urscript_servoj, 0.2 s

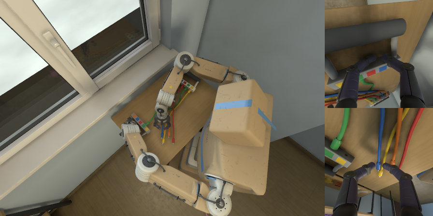R joints 107 3 -108 95 -58 14 -11, 357 -9 52, -6 23 -97, -96 -28 -1, 16, tips 0 -17 146, 0 16 146. L joints 98 -1 -121 54 -38 23 -53, 548 9 20, 17 -41 -89, 81 -45 37, 13, tips 0 16 146, 0 -14 146. Torso joints 393. Base. Camera 241 261 1061, 15 -37 -92, -95 -32 -2
servoj([1.8597, 0.0565, -1.8787, 1.6618, -1.0170, 0.2464, -0.1990]) # right
rq_move(222) # right
set_thumb([0.000, -0.017, 0.146]) # right
set_index([0.000, 0.016, 0.146]) # right
servoj([1.7071, -0.0244, -2.1157, 0.9391, -0.6548, 0.4006, -0.9164]) # left
rq_move(229) # left
set_thumb([0.000, 0.016, 0.146]) # left
set_index([0.000, -0.014, 0.146]) # left
set_torso([0.393])
set_base([0.000, 0.000, 0.0000])

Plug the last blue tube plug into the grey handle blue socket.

servoj([1.8280, 0.0045, -1.8958, 1.5973, -1.0031, 0.2394, -0.2202]) # right
rq_move(221) # right
set_index([0.000, 0.016, 0.147]) # right
servoj([1.7041, -0.0204, -2.1070, 0.9536, -0.6488, 0.3756, -0.9071]) # left
rq_move(255) # left
set_thumb([0.000, -0.001, 0.139]) # left
set_index([0.000, 0.010, 0.134]) # left
set_base([0.000, 0.000, -0.0001])
